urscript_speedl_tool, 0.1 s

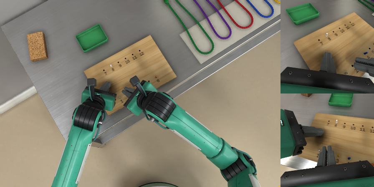R -60 950 227, -54 73 41, 60 0 80, 3. L -134 972 256, 19 70 69, 97 0 -26, 0. Camera 1003, -1 97 22, 100 1 0

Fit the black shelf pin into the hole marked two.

speedl(in_tool([-0.008, -0.004, 0.009, 0.00, 0.00, 0.00]), a=5) # right
rq_move(255) # right
speedl(in_tool([0.000, 0.000, 0.000, 0.00, 0.00, 0.00]), a=5) # left
rq_move(255) # left
